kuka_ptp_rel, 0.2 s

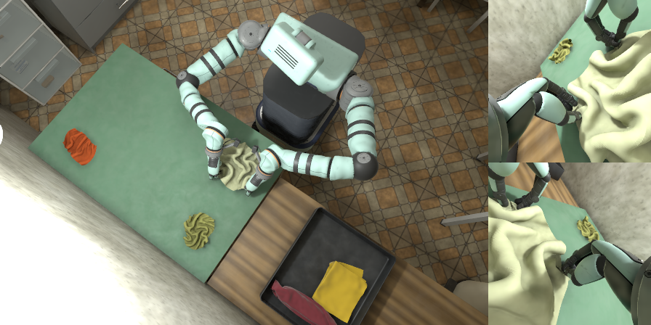R joints 94 46 -47 98 83 -98 73, 668 -53 13, 1 1 -100, 93 37 2, 0, tips 12 43 99, 18 43 103, 3 44 102. L joints 132 61 -101 110 87 -73 105, 637 93 14, 1 0 -100, -100 6 -1, 11, tips 13 -27 105, 18 -50 106, 4 -51 105. Torso joints 39. Base. Camera 823 202 1245, -20 -15 -97, -57 82 -1

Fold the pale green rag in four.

R: SET_index({index_x -0.4, index_y -1.6, index_z -0.7})
R: SET_middle({middle_x 0.7, middle_y -1.6, middle_z 0.4})
L: PTP_REL {A1 -0.04, A2 -0.09, A3 0.03, A4 -0.23, A5 0.04, A6 0.06, A7 -0.17}
L: GRIP(0.2)
L: SET_thumb({thumb_x 0.0, thumb_y -4.3, thumb_z 0.1})
L: SET_index({index_x 0.1, index_y 4.8, index_z -0.7})
L: SET_middle({middle_x 0.0, middle_y 2.9, middle_z 0.1})
